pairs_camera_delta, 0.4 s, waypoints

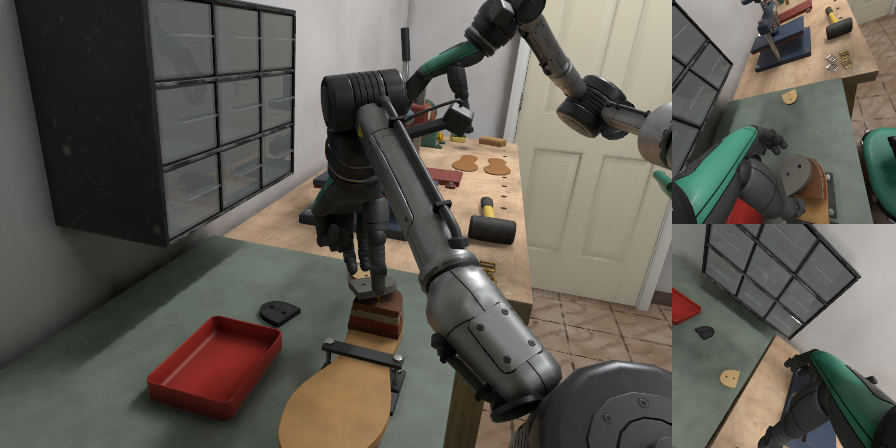R 164 -172 800, -5 93 36, -94 -16 29, 96, tips 15 -12 123, 21 106 124, 4 106 125, -13 107 122, -28 104 102. L 38 57 568, 11 97 20, 20 17 -96, 73, tips 15 -3 125, 24 -92 126, 6 -90 126, -10 -40 66, -21 -39 59. Base. Camera 400, 5 -93 -36

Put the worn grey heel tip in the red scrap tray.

R: position x=+0 y=+0 z=+0 | L: position x=+1 y=+12 z=+2 rotation rx=+0.0 ry=+0.5 rz=+0.2 grip=-12 thumb thumb_x=+0 thumb_y=-7 thumb_z=+0 index index_x=+0 index_y=+3 index_z=+0 middle middle_x=+0 middle_y=+8 middle_z=+0 ring ring_x=+0 ring_y=+0 ring_z=+0 little little_x=+0 little_y=+0 little_z=+0 | base forward=+0 left=+0 turn_left=+0.0
